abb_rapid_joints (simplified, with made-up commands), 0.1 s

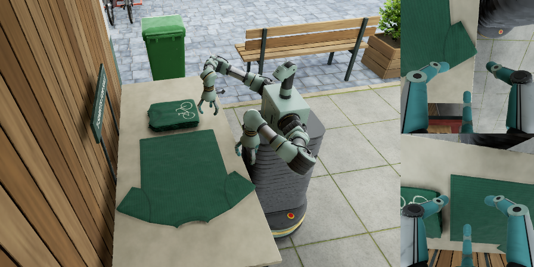R joints 112 33 -85 106 -112 126 145, 435 -132 1031, 0 0 -100, 39 92 0, 76, tips 0 -48 147, 40 23 147, -39 22 147. L joints 137 65 -103 126 -102 128 -131, 318 307 1048, 0 0 -100, -85 -52 0, 79, tips 0 49 147, 40 -23 147, -40 -23 147. Torso joints 257. Base. Camera 694 1316 2117, -10 -75 -65, -99 17 -4
T_ROB_R: MoveAbsJ [111.8,32.7,-84.5,105.9,-112.0,126.2,144.7], v10, fine, tool0;
T_ROB_R: g_MoveTo 76.4;
T_ROB_R: Set_thumb [0.0,-48.0,146.7];
T_ROB_R: Set_index [39.5,22.7,146.5];
T_ROB_R: Set_middle [-39.0,22.4,146.6];
T_ROB_L: MoveAbsJ [136.8,64.6,-102.8,126.2,-102.1,128.0,-131.1], v10, fine, tool0;
T_ROB_L: g_MoveTo 78.7;
T_ROB_L: Set_thumb [0.0,48.6,147.0];
T_ROB_L: Set_index [40.4,-23.4,146.9];
T_ROB_L: Set_middle [-40.4,-23.5,146.9];
Set_torso [257.0];
Set_base [0.0,0.0,0.0];

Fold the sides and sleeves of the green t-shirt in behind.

T_ROB_R: MoveAbsJ [111.2,34.9,-84.6,107.5,-112.6,126.3,146.8], v100, fine, tool0;
T_ROB_R: g_MoveTo 67.9;
T_ROB_R: Set_thumb [0.0,-43.0,146.7];
T_ROB_R: Set_index [36.3,21.2,146.5];
T_ROB_R: Set_middle [-35.8,21.0,146.5];
T_ROB_L: MoveAbsJ [136.1,65.6,-103.2,127.8,-102.1,126.6,-138.3], v80, fine, tool0;
T_ROB_L: g_MoveTo 68.0;
T_ROB_L: Set_thumb [0.0,39.6,147.0];
T_ROB_L: Set_index [36.4,-20.4,146.9];
T_ROB_L: Set_middle [-36.4,-20.5,146.9];
Set_base [0.1,0.0,0.0];
